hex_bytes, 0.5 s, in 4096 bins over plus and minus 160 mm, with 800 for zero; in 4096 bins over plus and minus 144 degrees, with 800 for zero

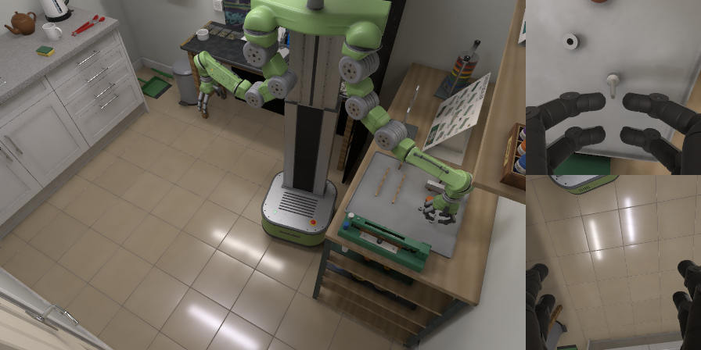R -314 1197 1434, 0 100 0, -61 0 -79, 126, tips 18 -74 147, 18 74 147, -18 74 147, -18 -74 147. L 680 1276 750, 0 100 0, 92 0 -39, 14, tips 19 15 131, 18 -15 131, -18 -15 131, -18 15 131. Base. Camera 1341, -3 79 62, 100 4 0

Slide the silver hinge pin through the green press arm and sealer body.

8008008008008008000008008008008008008008008008008008008008067EF8D5800800800E2C800800800800800800800800800800800800800800800
